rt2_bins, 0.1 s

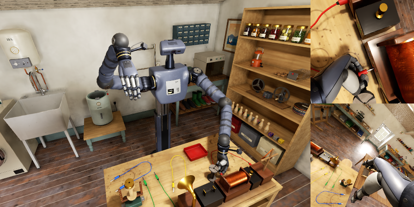R 499 -386 1497, 0 0 -100, 100 0 0, 96, tips 15 -12 123, 21 106 124, 4 106 125, -13 107 122, -28 104 102. L 665 63 890, 37 -71 -61, 2 -65 76, 2, tips 18 -34 106, 18 -57 108, 6 -45 63, -10 -43 56, -22 -42 51. Base. Camera 1133 -510 1798, -82 28 -50, 35 94 -4

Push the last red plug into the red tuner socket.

0 128 128 128 128 128 128 0 128 128 128 128 128 128 128 128 128 128 128 128 128 128 128 128 128 128 128 128 128 255 128 128 128 128 128 128 128 128 128 128 128 128 128 128 128 128 128 128
